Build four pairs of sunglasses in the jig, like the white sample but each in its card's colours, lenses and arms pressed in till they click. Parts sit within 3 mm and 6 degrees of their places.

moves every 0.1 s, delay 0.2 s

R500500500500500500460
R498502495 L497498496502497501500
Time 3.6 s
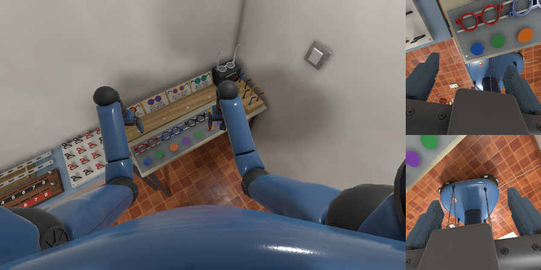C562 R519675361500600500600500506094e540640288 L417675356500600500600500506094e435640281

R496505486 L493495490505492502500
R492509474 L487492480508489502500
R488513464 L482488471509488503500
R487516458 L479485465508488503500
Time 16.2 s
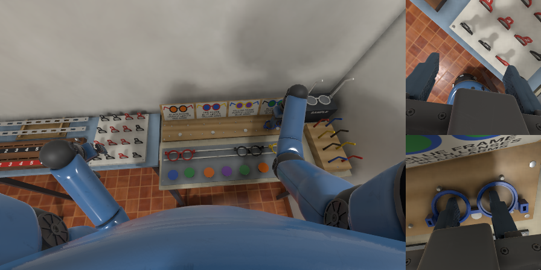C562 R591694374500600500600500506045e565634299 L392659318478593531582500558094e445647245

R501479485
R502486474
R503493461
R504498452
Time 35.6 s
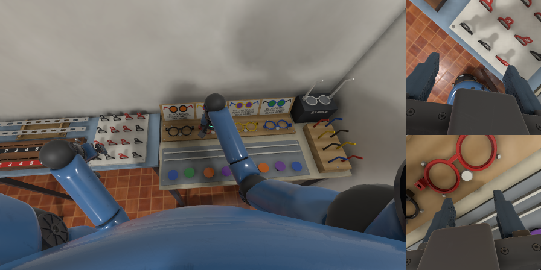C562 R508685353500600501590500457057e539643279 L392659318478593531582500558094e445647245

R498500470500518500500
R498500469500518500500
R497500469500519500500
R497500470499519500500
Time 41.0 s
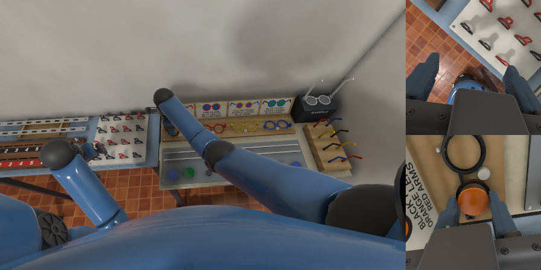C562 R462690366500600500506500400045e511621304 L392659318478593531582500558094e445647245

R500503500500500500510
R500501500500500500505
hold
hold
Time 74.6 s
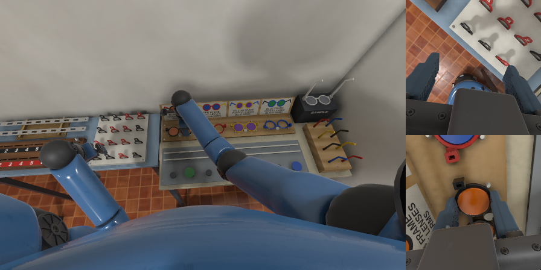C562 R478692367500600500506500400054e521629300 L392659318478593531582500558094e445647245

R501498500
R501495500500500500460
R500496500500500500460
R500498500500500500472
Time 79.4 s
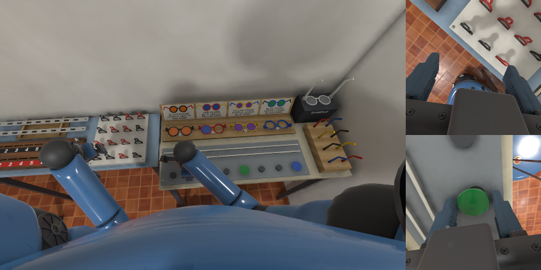C562 R483693313500600500506500400046e542646261 L392659318478593531582500558094e445647245

R501493500
R502482501500500500496
R508479506
R519484512
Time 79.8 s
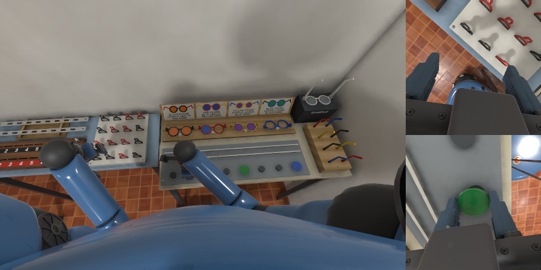C562 R483691313500600500506500400044e542646261 L392659318478593531582500558094e445647245

R531491518
R539496523
R544499527
R546500528
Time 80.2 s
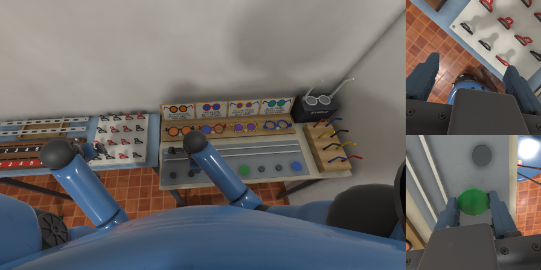C562 R493685320500600499506500400044e543646261 L392659318478593531582500558094e445647245

R546500528
R546500528
R546500528
R545501528
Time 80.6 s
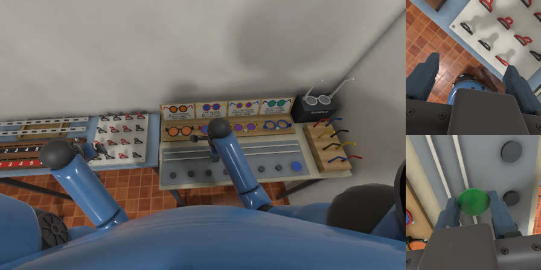C562 R513684332500600499506499400044e546646262 L392659318478593531582500558094e445647245

R545501529
R546500529
R546500528
R546500528
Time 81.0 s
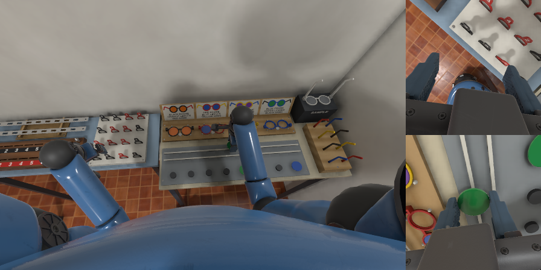C562 R533685344500600499506499400044e547646267 L392659318478593531582500558094e445647245

R546499529
R546499529
R546500529
R545500528
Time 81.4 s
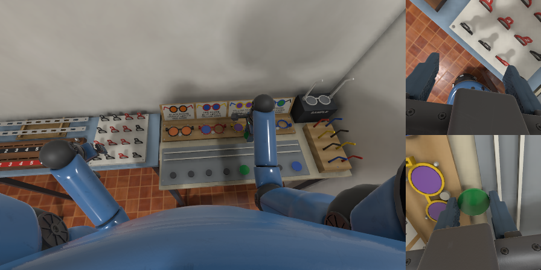C562 R554685356500600499506499400044e550644277 L392659318478593531582500558094e445647245

R544500527
R542500526
R535501522
R524504515
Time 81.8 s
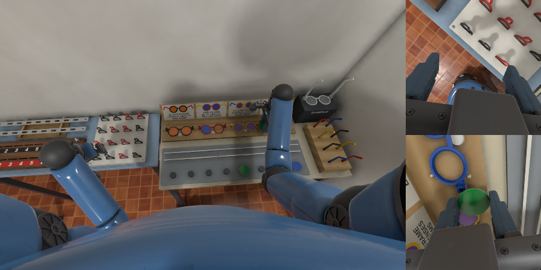C562 R576685369500600499506499400044e559638292 L392659318478593531582500558094e445647245

R513505509
R505502503
hold
hold
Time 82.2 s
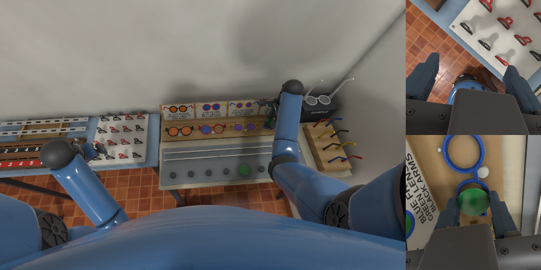C562 R583687374500600500506500400044e562635297 L392659318478593531582500558094e444647245

hold
R499496493
R500493484
R500495471
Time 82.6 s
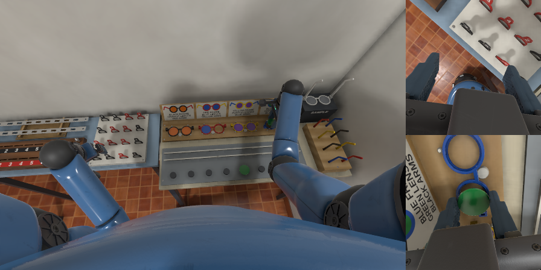C562 R583686373500600500506500400044e562635297 L392659318478593531582500558094e445647245

R500498460
R500500454
R500500453
R500500452
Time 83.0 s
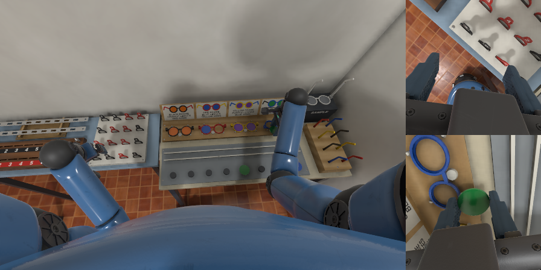C562 R583685359500600500506500400044e560640286 L392659318478593531582500558094e445647245

R500500452
R500500452
R499501452
R499502457
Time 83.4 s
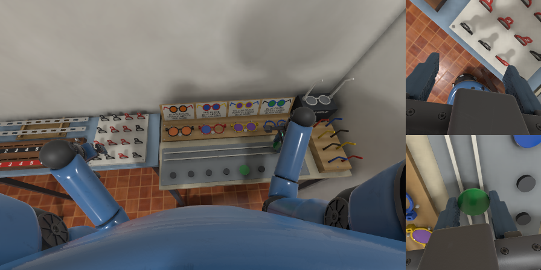C562 R583684338500600500506500400044e555646268 L392659318478593531582500558094e445647245

R500505465
R500510478
R500513489
R501514497
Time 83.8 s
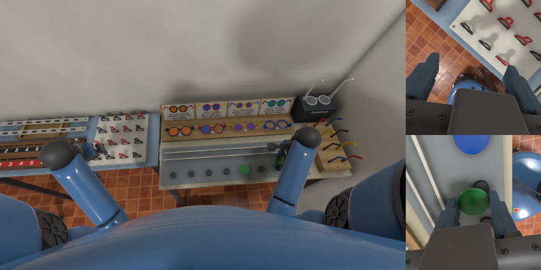C562 R583686321500600500506500400044e549647252 L392659318478593531582500558094e445647245

R500513499
R500509500
R500505500500500500512
hold
